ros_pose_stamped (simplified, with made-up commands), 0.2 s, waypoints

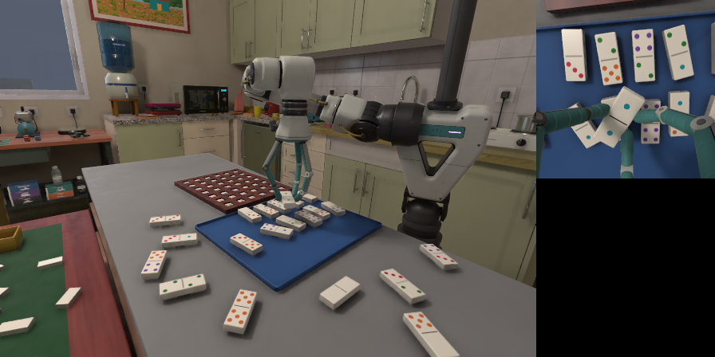R 456 -291 77, 1 1 -100, -64 77 0, 27, tips 0 -27 199, 12 10 198, -14 10 198. Base. Camera 1035 11 330, -80 -52 -30, -55 84 2
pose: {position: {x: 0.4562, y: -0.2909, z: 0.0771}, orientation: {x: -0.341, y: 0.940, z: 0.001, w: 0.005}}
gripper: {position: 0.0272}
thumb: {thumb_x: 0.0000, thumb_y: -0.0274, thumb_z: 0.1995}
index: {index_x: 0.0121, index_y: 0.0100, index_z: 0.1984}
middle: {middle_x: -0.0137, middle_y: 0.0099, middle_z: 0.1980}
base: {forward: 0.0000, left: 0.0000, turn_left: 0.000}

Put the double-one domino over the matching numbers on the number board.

pose: {position: {x: 0.3997, y: -0.3417, z: 0.0766}, orientation: {x: -0.414, y: 0.910, z: -0.003, w: 0.001}}
gripper: {position: 0.0124}
thumb: {thumb_x: 0.0000, thumb_y: -0.0103, thumb_z: 0.1946}
index: {index_x: 0.0062, index_y: -0.0055, index_z: 0.1943}
middle: {middle_x: -0.0112, middle_y: -0.0004, middle_z: 0.1958}
base: {forward: -0.0001, left: 0.0001, turn_left: 0.000}
